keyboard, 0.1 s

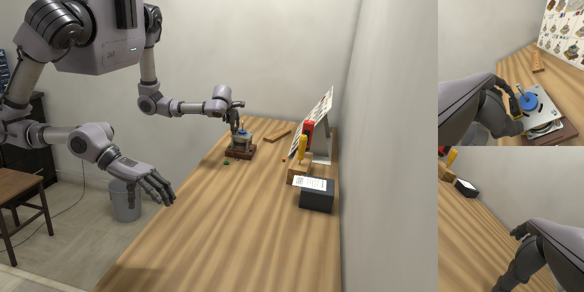R -163 481 706, 31 93 -18, 93 -34 -17, 96, tips 15 -12 123, 26 105 124, 5 106 125, -16 106 122, -40 102 103. L 87 537 1386, 14 99 2, -21 5 -98, 33, tips 15 -15 124, 24 -84 126, 5 -43 72, -11 -40 64, -27 -38 58. Base. Camera 658, 1 41 91, 100 -3 0

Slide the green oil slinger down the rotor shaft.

L> a3 r6 w1 x1 middle 0 0 1
